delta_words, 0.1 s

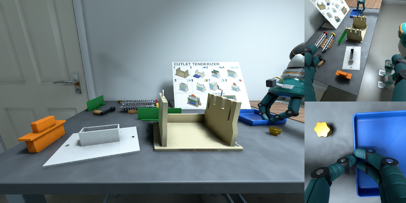R 440 156 348, -26 96 -3, -10 0 100, 0, tips 0 -7 144, 12 7 146, -12 7 146. L -322 -187 136, 79 53 30, 28 13 -95, 126, tips 0 75 145, 12 -74 147, -12 -74 147. Base. Head -4 15. Camera 186, 0 25 97, 100 0 0

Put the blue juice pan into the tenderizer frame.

R up 16 tipaway 0t500533475i500473483m500473484 L right 0
